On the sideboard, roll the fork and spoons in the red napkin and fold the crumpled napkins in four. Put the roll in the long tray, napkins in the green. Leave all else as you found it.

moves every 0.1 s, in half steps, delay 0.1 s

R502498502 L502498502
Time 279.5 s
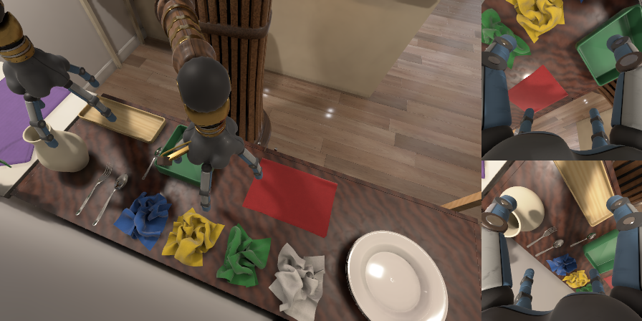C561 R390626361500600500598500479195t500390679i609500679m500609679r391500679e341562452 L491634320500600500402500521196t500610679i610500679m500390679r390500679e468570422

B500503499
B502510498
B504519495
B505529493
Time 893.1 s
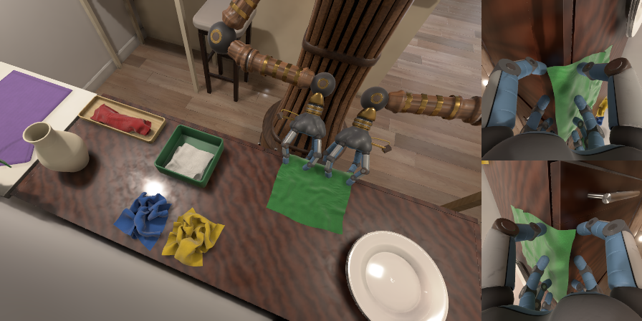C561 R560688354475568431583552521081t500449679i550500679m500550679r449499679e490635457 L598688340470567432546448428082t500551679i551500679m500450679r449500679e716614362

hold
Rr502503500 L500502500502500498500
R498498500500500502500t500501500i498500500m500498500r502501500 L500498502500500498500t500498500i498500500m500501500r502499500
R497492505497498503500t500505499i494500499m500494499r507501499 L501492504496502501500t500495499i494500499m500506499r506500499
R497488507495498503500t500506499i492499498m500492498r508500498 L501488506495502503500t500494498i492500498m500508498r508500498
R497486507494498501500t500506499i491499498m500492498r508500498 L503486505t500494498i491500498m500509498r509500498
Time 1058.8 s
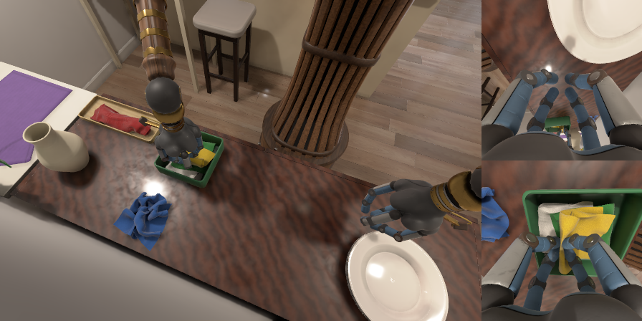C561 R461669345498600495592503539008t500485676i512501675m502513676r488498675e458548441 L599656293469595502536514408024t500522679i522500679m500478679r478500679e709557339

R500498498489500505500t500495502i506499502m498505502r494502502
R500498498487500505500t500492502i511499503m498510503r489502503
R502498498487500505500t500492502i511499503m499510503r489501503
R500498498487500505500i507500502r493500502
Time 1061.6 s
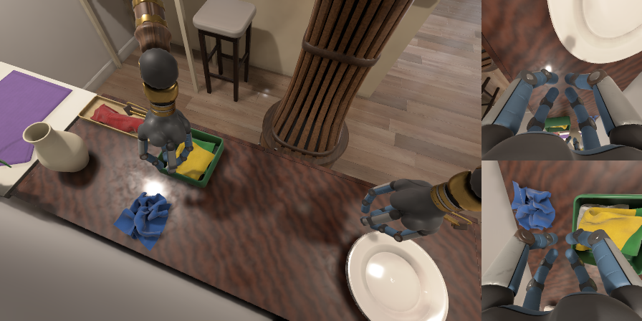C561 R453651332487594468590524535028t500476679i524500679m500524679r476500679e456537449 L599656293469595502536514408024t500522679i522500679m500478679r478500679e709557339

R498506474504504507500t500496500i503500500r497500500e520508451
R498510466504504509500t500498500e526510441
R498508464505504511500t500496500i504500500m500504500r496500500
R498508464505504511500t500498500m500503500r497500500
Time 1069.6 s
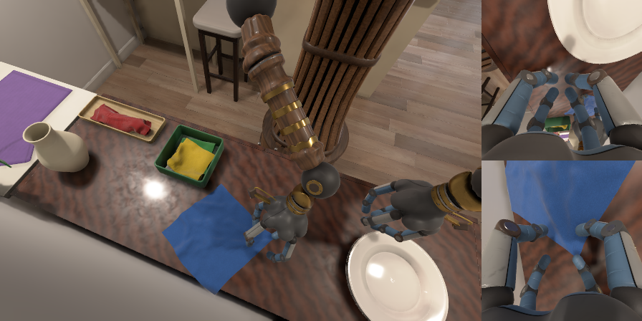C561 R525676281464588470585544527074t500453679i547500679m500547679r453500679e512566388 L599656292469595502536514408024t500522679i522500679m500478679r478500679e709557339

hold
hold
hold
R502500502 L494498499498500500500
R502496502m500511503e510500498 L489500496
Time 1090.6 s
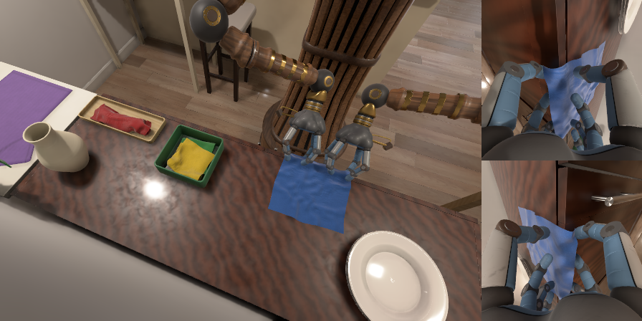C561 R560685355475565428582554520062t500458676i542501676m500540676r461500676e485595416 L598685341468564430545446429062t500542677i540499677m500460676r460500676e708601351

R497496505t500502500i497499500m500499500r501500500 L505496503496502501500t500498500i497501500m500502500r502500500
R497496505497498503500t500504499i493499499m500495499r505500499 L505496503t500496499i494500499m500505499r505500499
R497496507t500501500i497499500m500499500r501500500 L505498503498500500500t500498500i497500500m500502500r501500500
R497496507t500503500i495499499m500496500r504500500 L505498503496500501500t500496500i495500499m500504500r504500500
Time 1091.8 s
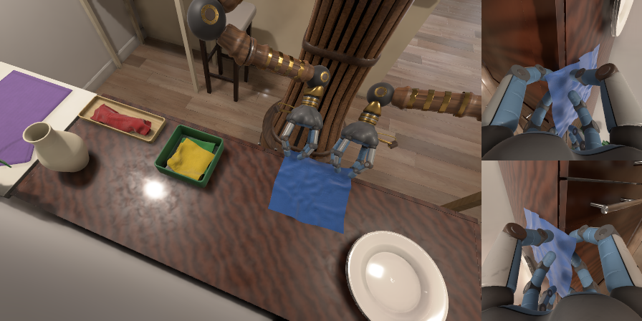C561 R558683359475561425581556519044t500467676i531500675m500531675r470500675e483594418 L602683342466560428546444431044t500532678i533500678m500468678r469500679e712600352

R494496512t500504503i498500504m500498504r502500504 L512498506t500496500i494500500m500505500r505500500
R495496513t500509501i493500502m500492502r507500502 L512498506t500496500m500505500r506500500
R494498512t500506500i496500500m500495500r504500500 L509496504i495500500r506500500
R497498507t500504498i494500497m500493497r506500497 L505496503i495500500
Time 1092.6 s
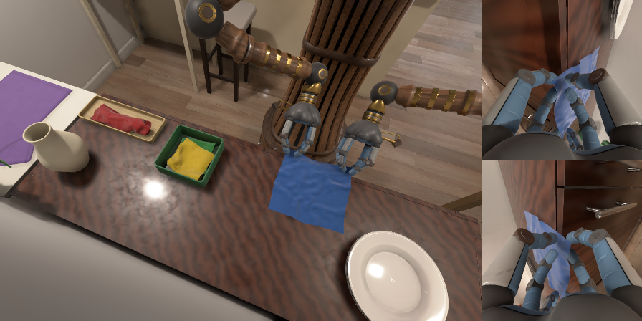C561 R556683361475561425581556519029t500475679i526500679m500524679r475500679e481594420 L605683343466560428546444431024t500522678i523500678m500479677r479500677e715599353

Rt500505497i492500496m500492496r508500496 Lt500496498i493500497m500507497r507500497
Rt500501500i499500500m501500500r501500500 Lt500502501i501500501m500497501r497500501
Rm500502501
Rm500502502r498500502 Lt500502502i503500503m500496503r496500503
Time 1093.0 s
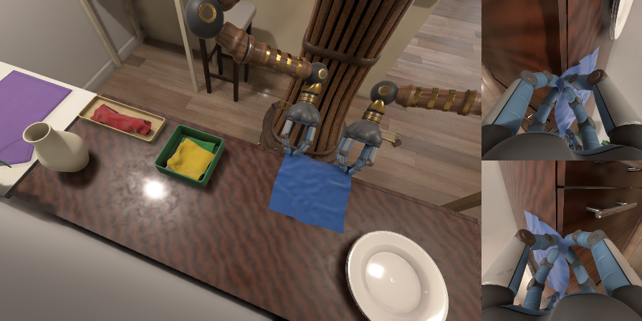C561 R556683361475561425581556519020t500479677i520500677m500519677r480500677e481594420 L605683343466560428546444431016t500519677i518500676m500484676r484500676e715599353

Rt500504501i497500501m500497501r503500501 Lt500496500i498500501m500502501r502500501
Rt500505500r504500500 Lt500495500i496500500
Rt500506500i495500500m500495500r505500500 Lt500495500i495500500m500505500r505500500
Rt500506500i495500500m500494500r506500500 Lt500496500i495500500m500505500r505500500
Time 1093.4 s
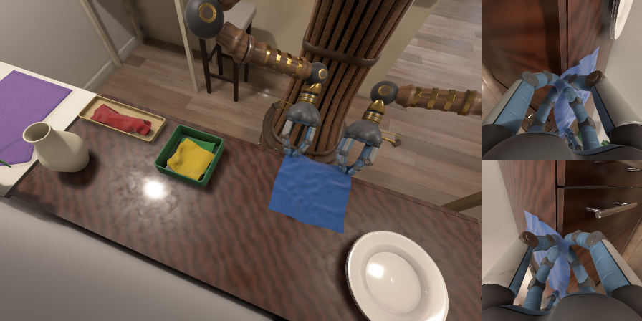C561 R556683361475561425581556519017t500482679i520500679m500519679r481500679e481594420 L605683343466560428546444431017t500518679i519500679m500482679r481500679e715599353

Rt500505500i495500500m500494500r505500500 Lt500495500i495500500m500505500r505500500
Rt500506500i495500500m500494500r506500500 Lt500495500i495500500m500505500r505500500
Rt500506500i494500500m500494500r506500500 Lt500495500i495500500m500505500r505500500
Rt500506499i494500499m500493499r506500499 Lt500495500i494501500m500506500r506500500
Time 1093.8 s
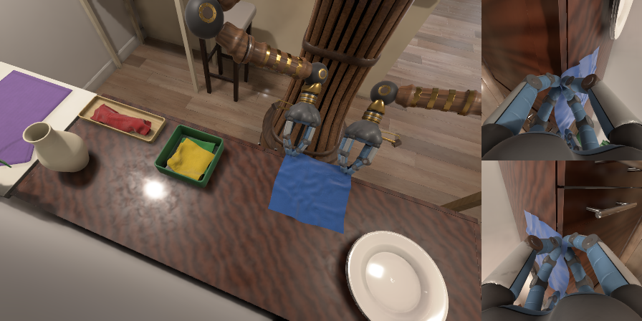C561 R556683361475561425581556519006t500487679i515500679m500514680r486500680e481594420 L605683343466560428546444431008t500513679i514499679m500486679r486500679e715599353

Rt500508499i493499499m500491500r508500499 Lt500494499i493501499m499507499r507500499
Rt500509499i496499498m499490499r510500500 Lt500492499i491501500m499509500r509500500
Rt500509499r511501499 Lt500491499i490501500m499511499r511500499
Rt500509497i491498496m499489496r511501495 Lt500490498i492501496
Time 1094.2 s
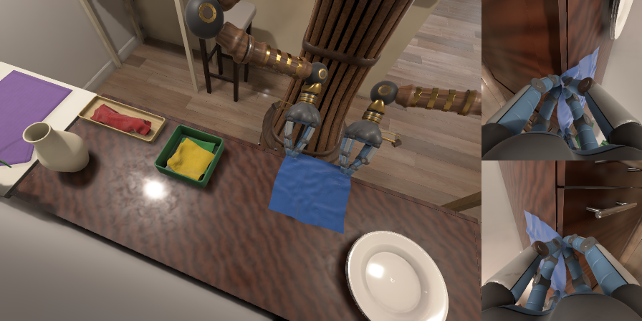C561 R556683361475561425581556519001t500491682i514502681m501512683r487499683e481594420 L605683343466560428546444431005t500512681i513499682m501488682r487500682e715599353

R498500502t500511493i485498493m499483492r516501491 Lt500490494i484501494m498515494r515499494
Rt500514492i481498491m498478490r521501489 L500502498t500487492i479501491m498520491r520499491
Rt500515491i481498490m498478489r522501488 Lt500485490i475501488m498523488r523499488
Rt500515492 Lt500484491
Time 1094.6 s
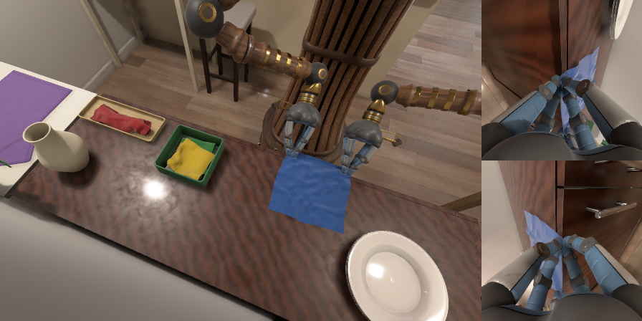C561 R556683361475561425581556519000t500491682i513502681m502510684r488499684e481594420 L605683343466560428546444431002t500511682i512499685m502489684r489501684e715599353

Li476501488
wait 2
R500496502 L500498500
R501494504 L500496500
R501490506502500500500 L500490502502500500500
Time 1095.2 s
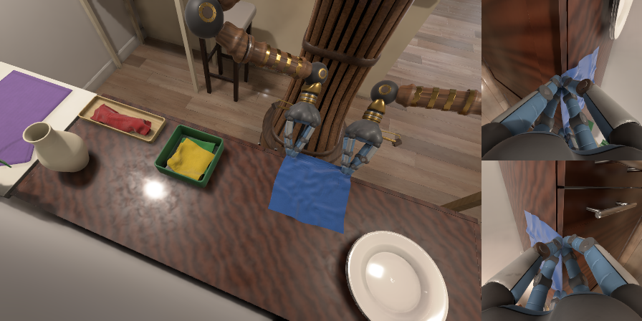C561 R556682362475561425581556518000t500491682i513502681m502509683r488499684e481594420 L605683343466560428546444431003t500511682i512499685m502489684r489501684e715599353

R501486506504500499500 L501486506504500499500
R502482508504500499500 L502482508503500497500
R504480509504500499500 L504480509503500497500
R504476509505500497500 L505476511505500497500
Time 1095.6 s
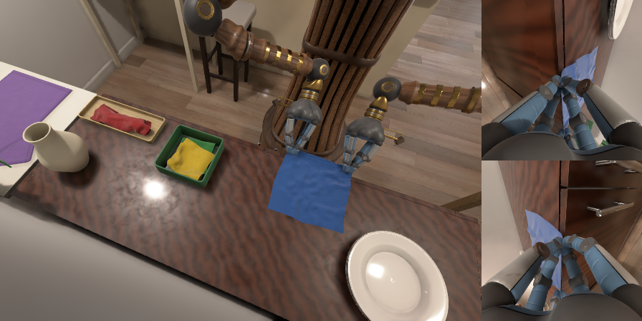C561 R557679363475563426581555520000t500491682i513502681m502509683r488499684e480592420 L605679344466563430545445429003t500511682i512499685m502489684r489501684e716597352

R503472512507500496500 L504474509507500496500
R503472512511500495500e487468499 L504470509509500496500
R502470510511500495500 L504470509511500495500
R502470508511500495500 L504470507513500495500
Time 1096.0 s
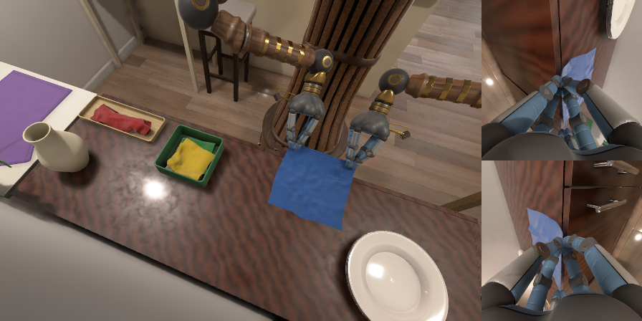C561 R557674365478569431583551524000t500491682i513502681m502509683r488499684e478587420 L606674346468568434544449426002t500511682i512499684m502489684r489501684e717593350

R501470506513500495500 L501470504513500495500
R498470500517500494500 L500468498515500493500
R495468495519500492500 L498468492519500492500
R493470485521500491500 L495470485523500491500
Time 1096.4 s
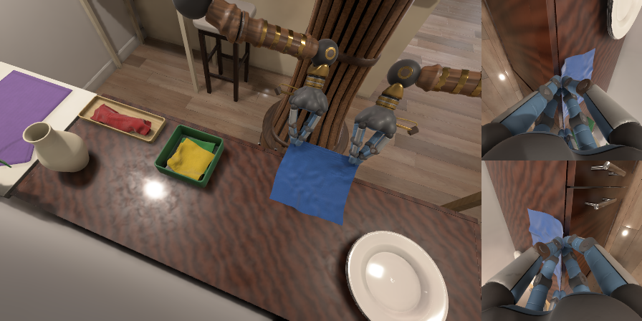C561 R558668365481577439585544529000t500491682i513502681m502509683r488499684e475580421 L607668346471576442541455421002t500511682i512499684m501489684r489501684e718585348

R489472480523500491500 L491472479525500490500
R488474476525500490500 L490474475523500491500
R488476474523500491500 L490476474523500491500
R486478472523500491500 L490478472523500491500
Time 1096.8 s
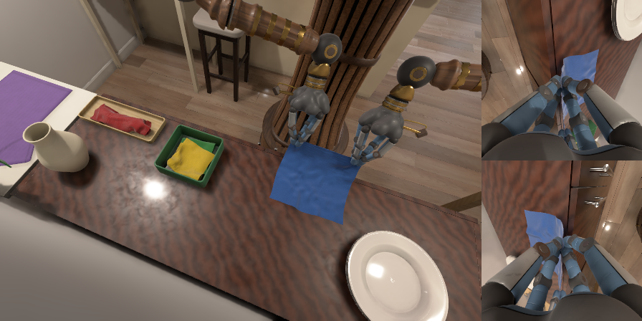C561 R556662361486587453587533536000t500491682i513501681m501509683r487499684e471570422 L605662342477587457539467414002t500511682i512499684m501489684r489501684e717573344

R486482472525500490500 L488480472525500490500
R485486471525500490500 L487484470525500490500e474454485
R485490469525500490500 L488488466525500490500
R484490467525500490500 L486490466523500491500
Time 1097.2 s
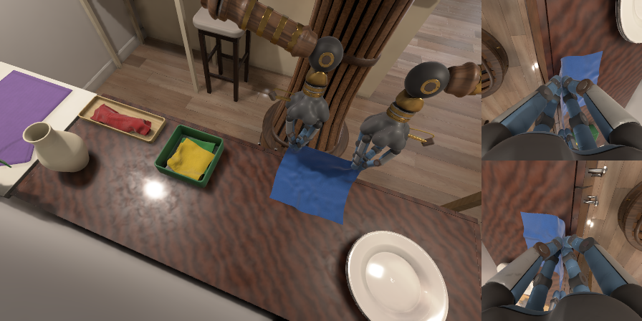C561 R553659355493595470589519541000t500491682i513501681m501509683r487499684e470561422 L602659336484595474537481409002t500511682i512499684m501489684r489501684e713562341

R486490466522500489500 L486492466523500491500
R487492468523500491500 L489492468525500490500
R487492470523500491500 L489492468523500491500
R488492472519500492500 L490492472519500492500
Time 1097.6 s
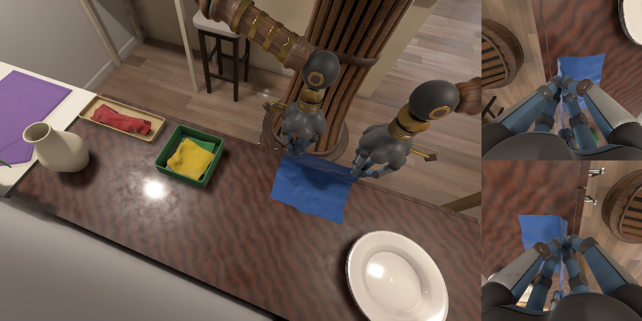C561 R551658349499599486590507543000t500491683i513501681m501509683r487499684e472559419 L600657330490599490536494407002t500511682i512499684m501489684r489501684e707558339

R489494478517500492500 L491494477517500492500
R493496487511500495500e513504485 L495496485511500495500
R496498493506500499500e508500490 L496496493505500497500
Re507502492
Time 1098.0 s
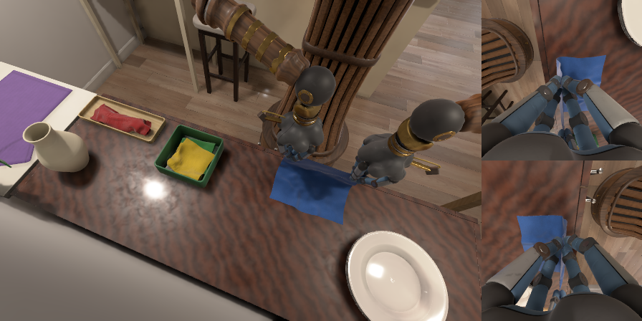C561 R549657344505600500590496543000t500491683i513501681m501509683r487499684e474559416 L598656324495600503536505407002t500511682i512499684m501489684r489501684e701558337

L500498502500500500500
hold
hold
R498500498502500500500 L500500498502500500500
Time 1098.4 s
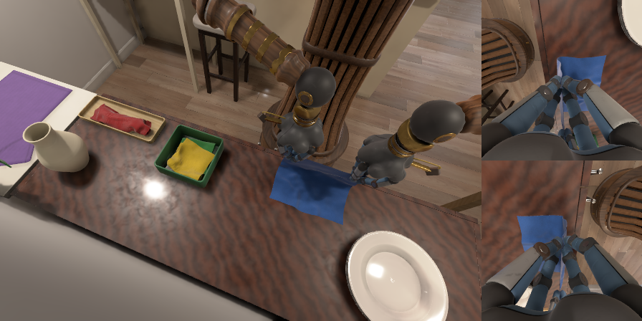C561 R549656343505600500590495543000t500491683i513501681m501509683r487499684e475559416 L598656324496600504536505407002t500511682i512499684m501489684r489501684e700558337

R497502495504500499500 L497502495503500497500
R493506489507502496500 L495506489507500496500e472506494
R493510485511502495500 L492510483511500495500e468508493
R491512479513500495500 L489512480513500495500
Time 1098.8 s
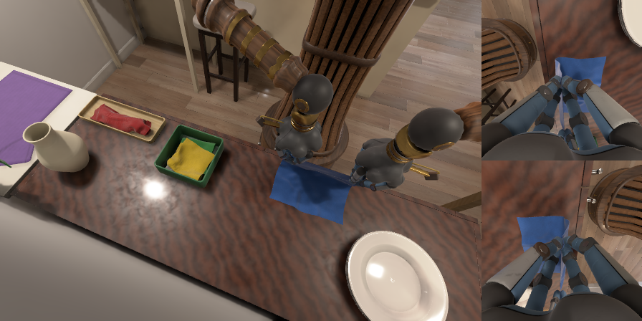C561 R548658341507600504591492542000t500491683i513501681m501509683r487499684e476560415 L597657322498600508536508407002t500511682i511499684m501489684r489501684e698559336

R488514476515500493500 L488514476515500493500
R488514474517500492500 L488514474517500492500
R488516476517500494500 L488516474517500492500
R488516474515500495500e541520464 L488516474515500493500
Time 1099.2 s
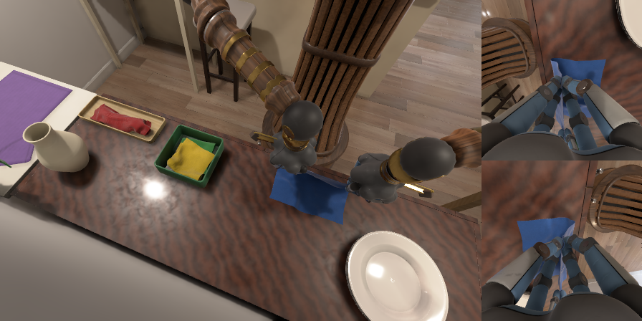C561 R546661337512598515590483541000t500491683i513501681m501509683r487499684e481566410 L594660317502598519536517408002t500511682i511499684m501489684r489501684e689563335

R488518474515500495500 L488516474515502493500
R488516476515500495500 L488516476515502495500
R491518477513500495500 L489518478513500495500
R491520477510500498500 L491520477507500496500
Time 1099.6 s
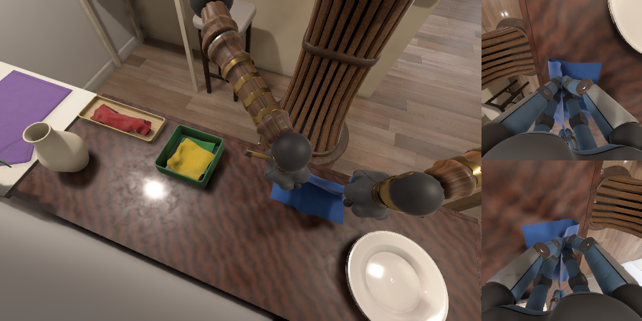C561 R543665331517595528589473538000t500491683i513501681m501509683r487499684e489570403 L592664311507595532537527411002t500511682i511499684m501489684r489501684e677569334

R491520479504500499500 L491520479503500497500
R492520481502500500500 L491520479502500498500
R490520482502500500500 L490520482502500498500e448516505
R492522481502500500500 L492522481502500498500e448514507
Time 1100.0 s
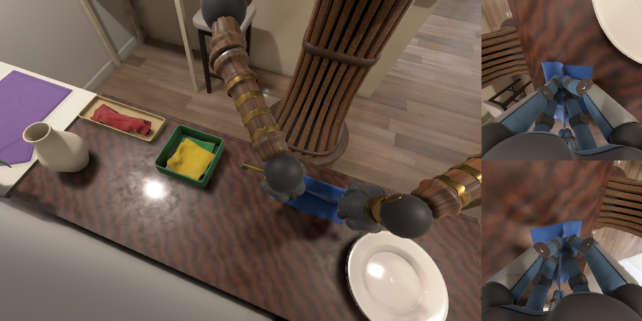C561 R541670325519592534588469536000t500491683i513501681m501509683r487499684e497575399 L590670306510592537538531413002t500511682i511499684m501489684r489501684e668573335

R492522481502500500500 L491522479502500500500
R492520483502500500500 L492520483502500500500
R495516485502500500500 L495516485502500498500
R496512491 L495512489
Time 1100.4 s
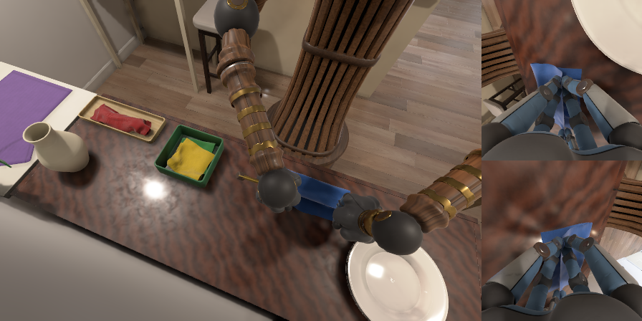C561 R539675321520591536588467535000t500491683i513501681m501509683r487499684e504579395 L588675301510591539538533414002t500511682i511499684m501489684r489501684e659576337

R497510495500500500500 L494510493500500500500
R497506497500500500500 L497506497
R500502498 L500502500
hold
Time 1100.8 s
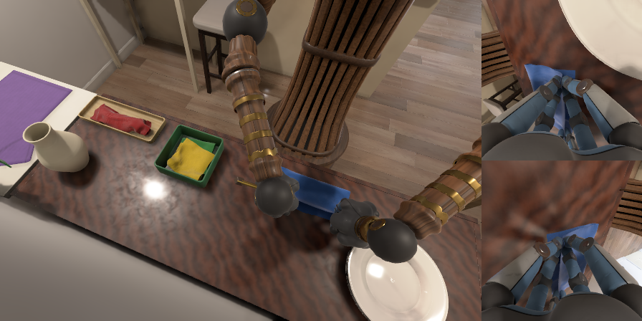C561 R538678319520591537588466535000t500491683i513501681m501509683r487499684e509581392 L587677299511591540538533414002t500511682i511499684m501489684r489502684e653579338

hold
hold
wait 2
L501498504502500500500
hold
